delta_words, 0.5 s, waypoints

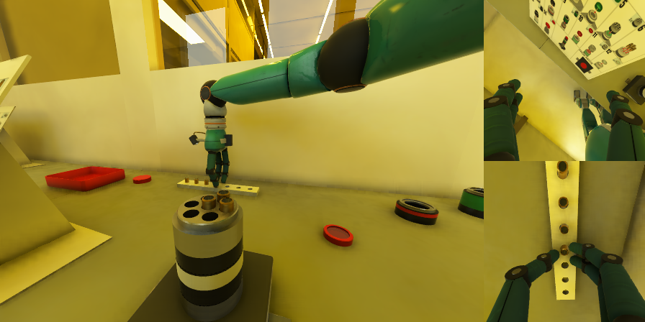R -71 160 453, 1 100 0, 24 0 97, 15, tips 0 -16 146, 12 16 147, -12 15 147. L -404 -117 8, -10 97 22, 92 0 40, 126, tips 0 75 145, 12 -74 147, -12 -74 147. Base. Camera 190, 0 22 98, 100 0 0

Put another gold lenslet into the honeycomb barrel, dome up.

R right 0 close 14t500506500i500492500m500492500 L right 0 B500500500
